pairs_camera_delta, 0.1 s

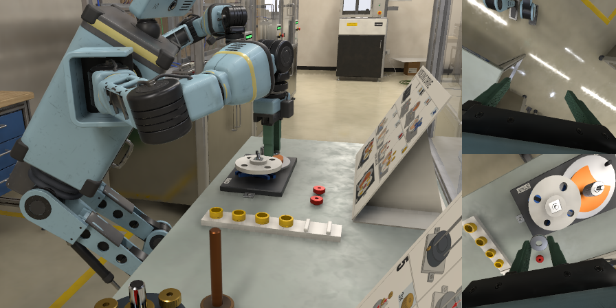R 95 -13 1019, 3 95 32, 44 -30 85, 34. L 13 -271 1578, 1 94 33, -6 -33 94, 110. Base. Camera 422, -1 -95 -32

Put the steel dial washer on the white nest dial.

R: position x=-19 y=-13 z=+44 rotation rx=+0.4 ry=-0.1 rz=+0.2 grip=-11 | L: position x=+0 y=+0 z=+0 rotation rx=+0.0 ry=+0.0 rz=+0.0
